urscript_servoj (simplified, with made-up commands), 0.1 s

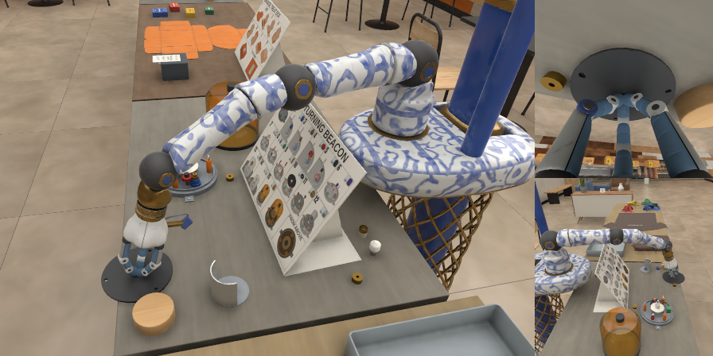R joints -12 85 18 32 -22 47 -57, 751 214 16, 29 10 -95, 15 98 15, 0, tips 0 -7 146, 5 3 147, -7 3 147. Torso joints 582. Base. Camera 635 848 722, -20 -77 -60, -97 23 4
servoj([-0.2115, 1.4766, 0.3184, 0.5544, -0.3758, 0.8280, -0.9889])
rq_move(255)
set_thumb([0.000, -0.007, 0.146])
set_index([0.005, 0.003, 0.147])
set_middle([-0.007, 0.003, 0.147])
set_torso([0.582])
set_base([0.000, 0.000, 0.0000])

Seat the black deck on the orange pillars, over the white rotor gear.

servoj([-0.1967, 1.4102, 0.3038, 0.7025, -0.3831, 0.7534, -0.9531])
set_thumb([0.000, 0.000, 0.143])
set_index([-0.006, -0.003, 0.140])
set_middle([0.005, -0.003, 0.140])
set_base([0.000, 0.000, -0.0002])
